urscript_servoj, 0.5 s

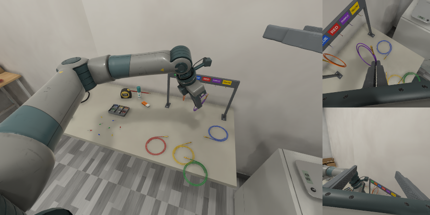R joints 58 31 -7 141 -118 84 35, 558 -137 554, 73 68 -7, 67 -74 -12, 128. L joints 83 29 -80 104 -106 74 29, 660 23 210, 29 -33 -90, -73 -69 1, 4. Torso joints 775. Camera 135 25 656, 70 23 -68, 31 -95 0
servoj([1.0138, 0.5488, -0.1156, 2.4559, -2.0610, 1.4593, 0.6115]) # right
rq_move(0) # right
servoj([1.4551, 0.5114, -1.3987, 1.8213, -1.8477, 1.2942, 0.5006]) # left
rq_move(247) # left
set_torso([0.775])

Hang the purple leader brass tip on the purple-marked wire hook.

servoj([1.0188, 0.5486, -0.1160, 2.4551, -2.0593, 1.4613, 0.6137]) # right
servoj([1.3791, 0.4082, -1.3196, 1.5749, -1.8345, 1.1190, 0.6659]) # left
rq_move(243) # left
set_torso([0.774])
